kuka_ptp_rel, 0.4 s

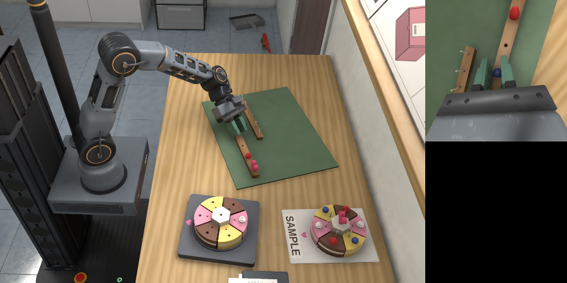R joints -29 18 110 -57 56 -67, 514 100 43, 47 -53 -70, -75 -66 -1, 19. Torso joints 283. Base. Camera 467 -886 1002, -3 70 -72, 100 4 0

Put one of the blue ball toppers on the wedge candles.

PTP_REL {A1 -0.01, A2 -0.68, A3 -0.40, A4 0.60, A5 0.60, A6 -1.07}
GRIP(16.0)
